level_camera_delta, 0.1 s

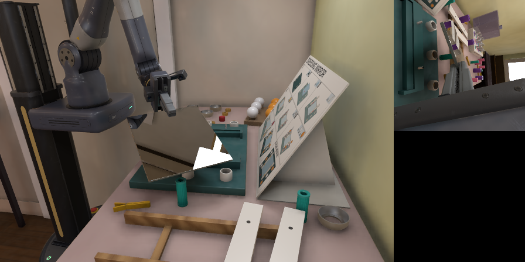R -78 211 667, 37 35 -86, 14 -94 -32, 4. Base. Camera 375, -2 37 93, 100 5 0

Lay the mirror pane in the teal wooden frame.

R513500525499509499496 B500500500
